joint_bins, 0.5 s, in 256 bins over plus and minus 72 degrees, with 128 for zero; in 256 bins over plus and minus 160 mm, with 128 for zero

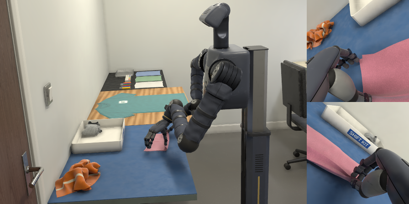R joints 17 79 -93 134 -53 -66 117, 312 -286 29, 41 1 -91, 91 1 41, 0, tips 16 38 123, 22 52 125, 4 53 125, -13 47 122, -28 50 109. L joints 29 1 -77 105 -10 -113 84, 373 -68 34, 1 5 -100, -97 -24 -2, 78, tips 15 -2 125, 21 -93 126, 4 -97 125, -12 -92 121, -27 -94 107. Torso joints 732. Base. Camera 372 1731 748, 0 -97 -26, -100 1 -6

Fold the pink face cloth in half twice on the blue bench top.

128 128 128 128 128 128 128 0 128 128 128 128 128 128 128 128 128 128 128 128 128 128 128 128 126 128 126 128 126 128 211 128 128 128 128 128 128 128 128 128 128 127 128 128 128 128 128 128 128 128
